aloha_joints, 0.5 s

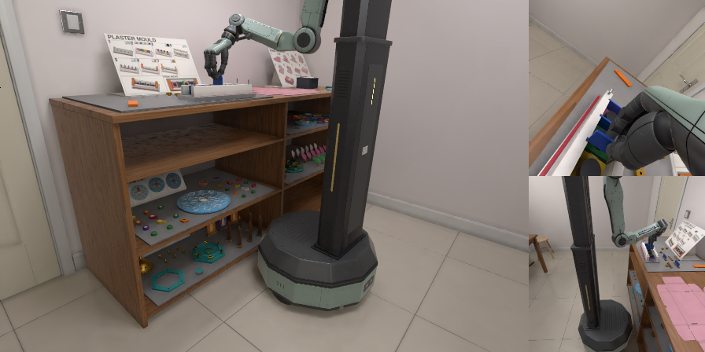R joints -17 2 107 37 -91 -62, 439 252 988, 0 6 -100, 7 100 6, 0, tips 20 47 148, 31 65 150, 8 65 150, -13 52 68. Torso joints 826. Base. Camera -679 1173 1045, 62 -70 -35, -74 -67 2
[-0.299, 0.031, 1.869, 0.651, -1.592, -1.080, 0.00, 0.020, 0.047, 0.148, 0.031, 0.065, 0.150, 0.008, 0.065, 0.150, -0.013, 0.052, 0.068, 0.826, 0.000, 0.000, 0.000]

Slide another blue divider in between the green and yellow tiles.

[-0.300, 0.029, 1.862, 0.650, -1.585, -1.084, 0.00, 0.021, 0.056, 0.145, 0.030, 0.060, 0.148, 0.007, 0.061, 0.148, -0.013, 0.052, 0.068, 0.826, 0.000, 0.000, 0.000]
